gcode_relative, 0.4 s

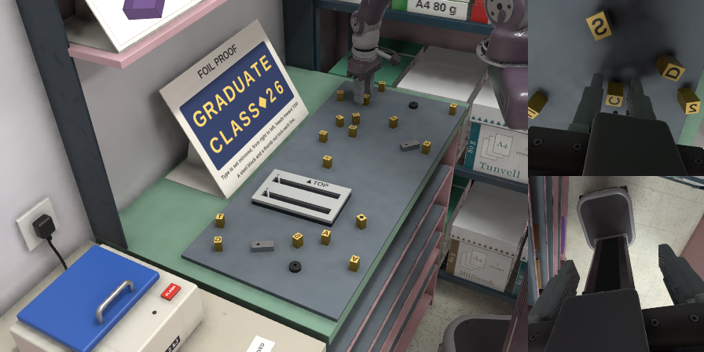R 237 -98 1153, 0 0 -100, 0 -100 0, 94. L 441 461 897, 0 0 -100, 80 -60 0, 30. Base. Camera -1059 507 1783, 78 13 -61, 12 -99 -7

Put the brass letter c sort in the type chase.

T2 G91 G1 X0.5 Y-0.1 Z-0.3 A0.0 B0.0 C0.0 S0.3
